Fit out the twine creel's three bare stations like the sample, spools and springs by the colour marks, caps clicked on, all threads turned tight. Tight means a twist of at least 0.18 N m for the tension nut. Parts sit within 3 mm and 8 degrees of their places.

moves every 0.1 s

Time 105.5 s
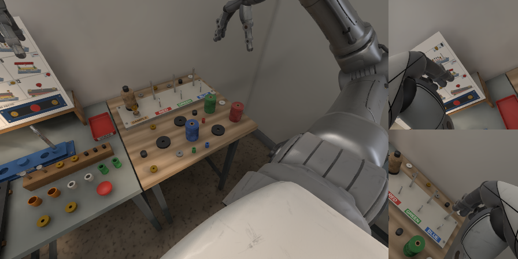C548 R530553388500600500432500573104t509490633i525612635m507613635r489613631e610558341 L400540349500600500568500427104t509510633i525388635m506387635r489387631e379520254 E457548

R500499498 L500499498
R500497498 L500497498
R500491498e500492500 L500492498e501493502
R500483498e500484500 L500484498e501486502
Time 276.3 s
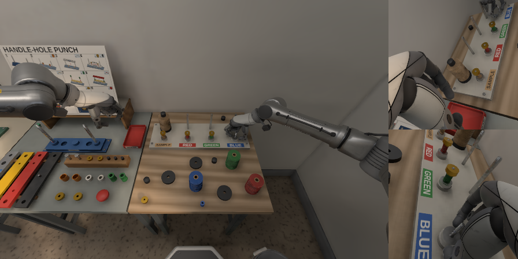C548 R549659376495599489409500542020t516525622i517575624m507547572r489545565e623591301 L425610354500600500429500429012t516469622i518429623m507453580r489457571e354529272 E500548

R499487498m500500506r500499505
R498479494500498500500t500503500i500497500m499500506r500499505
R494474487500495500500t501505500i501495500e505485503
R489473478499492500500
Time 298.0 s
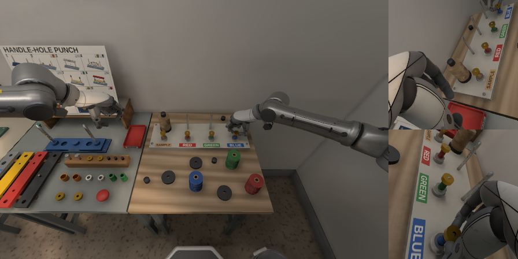C548 R549651376501600500410500545010t517532622i518567623m507549568r489546561e628584300 L425610354500600500429500429012t516469622i518429623m507453580r489457571e354529272 E500548

R502500497t500499500i500501500
R502499497
R503499497t500499500
R504498496t500498500i500500499
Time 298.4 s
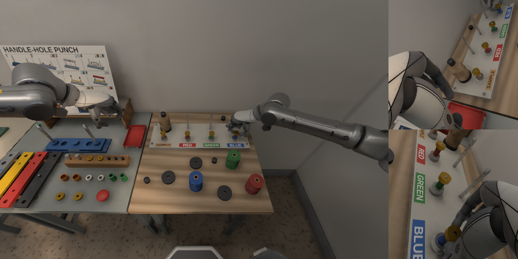C548 R550651375501600500412501548012t517531622i518570624m507549568r489546561e629584299 L425611354500600500429500429012t516469622i518429623m507453580r489457571e355529272 E500548

R505497495t500497500i500502499
R506497496t499493500i499506499m500499503r500499503
R506497496t498490500i499509499m500499506r500498506
R505497496t498488503i499511500m500500506r500497507
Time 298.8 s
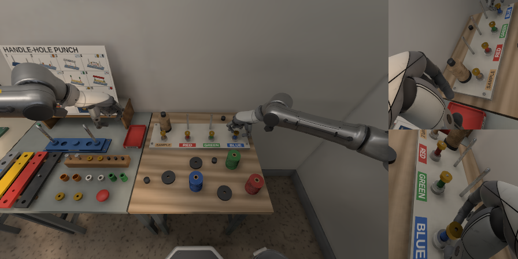C548 R551651374501600500412501548021t516526622i517578624m507548570r489546562e630583298 L425610354500600500429500429012t516469622i518429623m507453580r489457571e354529272 E500548

R504497496t498489506i499513505m500500507r500499506
R504497496t498492506i499510506m500500506r500499505
R505497496t499495504i500502505m500499505r500500503
R510498499t499496501
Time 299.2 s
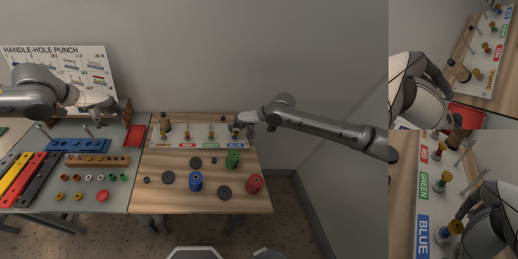C548 R553650373501600500412501548041t513513628i516593629m507548579r489543571e631582296 L425610354500600500429500429012t516469622i518429623m507453580r489457571e354529272 E500548

R515499502t500499500i501496500
R517499502t500501499
R515499499i500493499
R512500494i500491500
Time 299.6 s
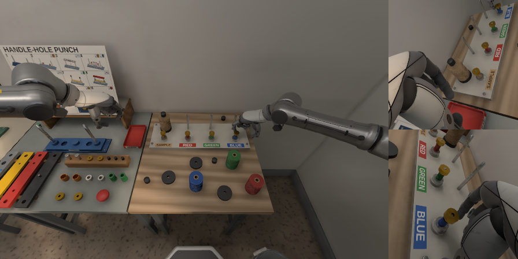C548 R559649374500600500412500548042t513513628i515595629m507547580r489543571e634581294 L425611354500600500429500429012t516469622i518429623m507453580r489457571e355529272 E500548

R509500489i501490499
R504500485i503490499
R499499484i502493499
R493500484i503495500
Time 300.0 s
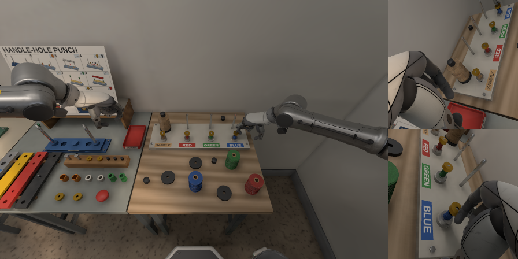C548 R561649370500600500413500549036t513513628i516583628m507547580r489543571e636580291 L425610354500600500429500429012t516469622i518429623m507453580r489457571e354529272 E500548

R490500487500499500500i502501501
R488500493i501503501
R488501499i500506501
R489501504i499506501
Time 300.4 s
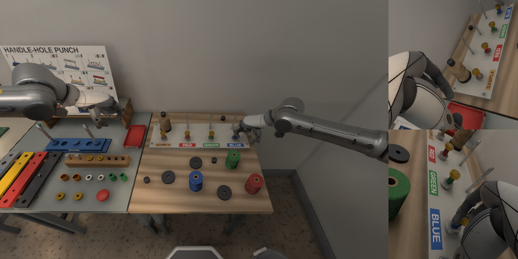C548 R557649367500600500412500548035t513513628i518581629m507547580r489543571e636581291 L425610354500600500429500429012t516469622i518429623m507453580r489457571e354529273 E500548

R492500508i498508501
R497499512i498509501
R501499514i497509501
R507499515i497509501
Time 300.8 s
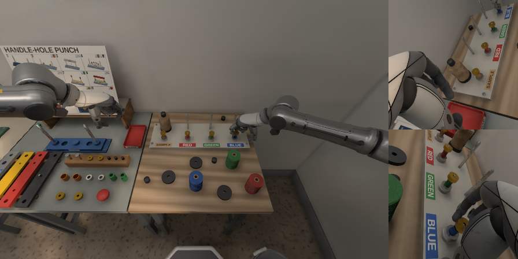C548 R555650371500600500412500547039t513513628i519591630m507547580r489543571e633582295 L425610354500600500429500429012t516469622i518429623m507453580r489457571e355529273 E500548

R512500513i497502500
R514499506i497497499
R514499500i498494499e504493498
R512499494i499492499
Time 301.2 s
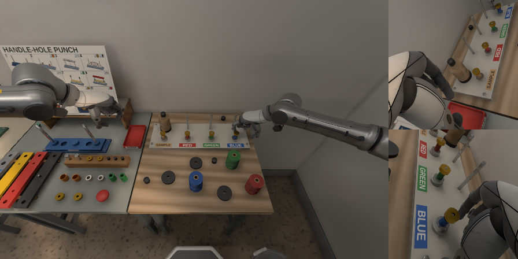C548 R558650373500600500412500548042t513513628i515596630m507547580r489543571e634580294 L425611354500600500429500429012t516469622i518429623m507453580r489457571e354529272 E500548

R509499490i501491500
R504499486i502490500
R499500483i502489500
R493499483i502490500
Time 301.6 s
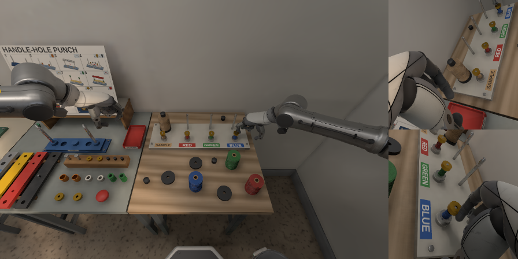C548 R561649370501600500413500550038t513513628i515588629m507547580r489543571e636579291 L425610353500600500429500429012t516469622i518429623m507453580r489457571e354529271 E500548

R487500484
R486500492i501501500
R487501499i501503500
R489500505i500506500
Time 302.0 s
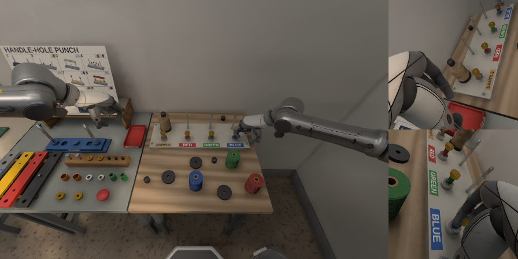C548 R557649367500600500412500548034t513513628i517580628m507547580r489543571e636580292 L425610354500600500429500429012t516469622i518429623m507453580r489457571e354529273 E500548

R492501508i500509501
R497500512i499510501
R502499514i498510501
R507498514
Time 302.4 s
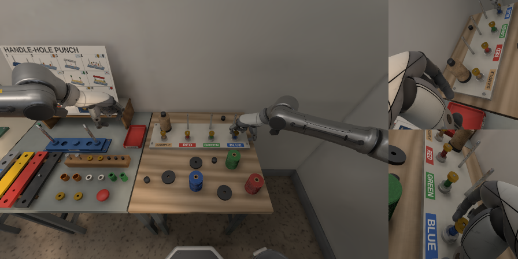C548 R555650371500600500412500547040t513513628i519591630m507547580r489543571e633582295 L425610354500600500429500429012t516469622i518429623m507453580r489457571e355529273 E500548

R512499512i497502500
R514500506i497497500
R515499500i498494500
R513499494i499492500
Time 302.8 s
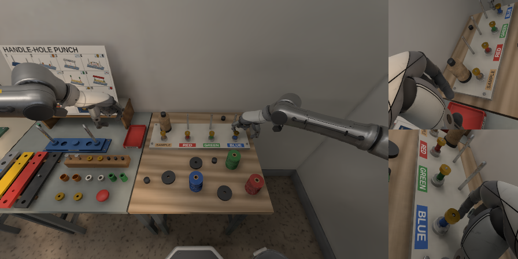C548 R558650374500600500412500548042t513514628i515597630m507547580r489543571e633580294 L425611354500600500429500429012t516469622i518429623m507453580r489457571e355529272 E500548

R510499490i501490500
R504499487i502489499
R499499483i503487499
R493499483
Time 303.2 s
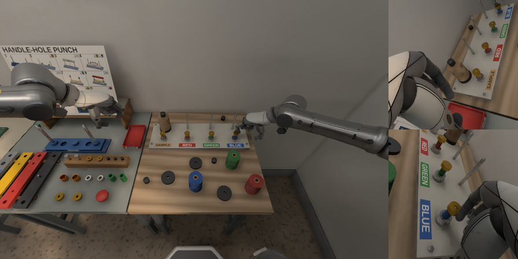C548 R561650371501600500413500549040t513513628i514593629m507547580r489543571e636579291 L425610353500600500429500429012t516469622i518429623m507453580r489457571e354529271 E500548

R488500483i502493500
R487500491i501501501
R487501500i501503501
R487501512i500505501
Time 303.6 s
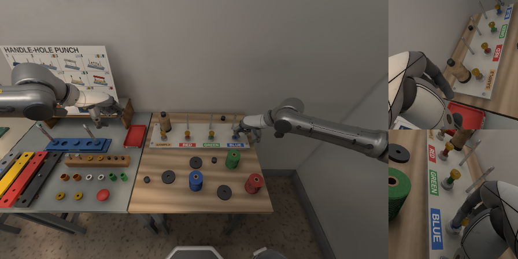C548 R557650367500600500412500548034t513513628i518580628m507547580r489543571e636581292 L425610354500600500429500429012t516469622i518429623m507453580r489457571e354529273 E500548

R488500521i499509501
R493499518i498509501
Ri496510501
Ri497503500
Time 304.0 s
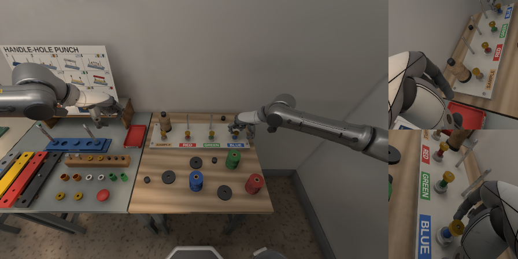C548 R553650373500600500412501548039t513513628i517590630m507547580r489543571e632582296 L425611354500600500429500429012t516469622i518429623m507453580r489457571e355529272 E500548

Ri499500500
hold
Ri501498499
R504499500
